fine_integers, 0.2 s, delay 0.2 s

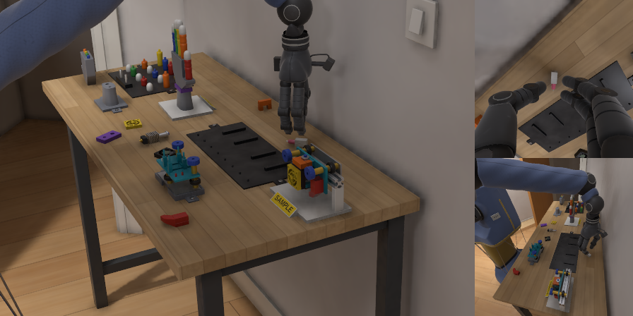R 903 -54 59, 0 0 -100, -50 -86 0, 27, tips 0 -26 177, 15 24 178, -15 24 178. Base. Camera 449 -1667 759, 17 89 -42, 98 -21 -5
90273,-5401,5896,30322,-8212,74,2722,0,-2558,17690,1517,2432,17826,-1517,2396,17834,0,0,0

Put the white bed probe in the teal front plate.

90260,-5486,3618,30326,-8216,80,2752,0,-2540,17686,1517,2434,17854,-1517,2408,17829,-5,14,-1
